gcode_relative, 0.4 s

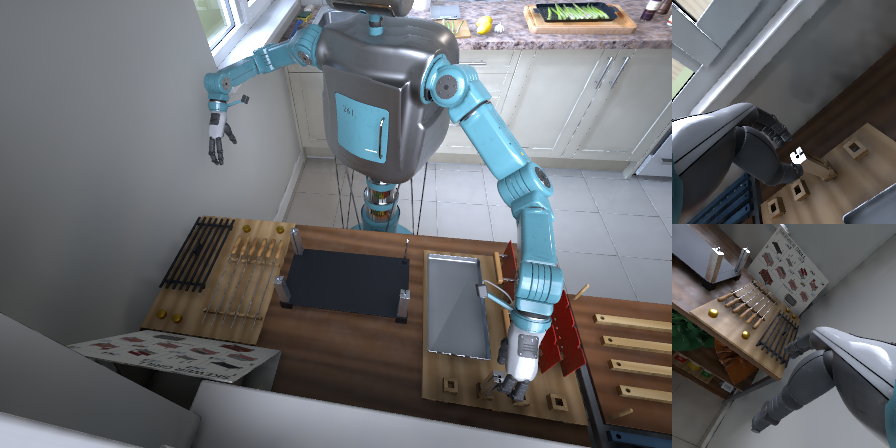R 386 -403 217, 0 0 -100, 90 43 0, 96, tips 15 -12 123, 21 106 124, 4 106 125. L 491 642 171, 0 0 -100, -86 -50 0, 38, tips 15 -21 124, 24 -73 126, 7 -73 125. Base. Camera 837 552 921, -46 -46 -76, -64 76 -8

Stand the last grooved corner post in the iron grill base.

T2 G91 G1 X0.7 Y-0.5 Z-23.8 A0.0 B0.0 C0.0 S36.7
T2 M100 (thumb) 0.0 -1.5 -0.2
T2 M100 (index) 0.0 1.8 0.7
T2 M100 (middle) 0.0 1.0 0.0
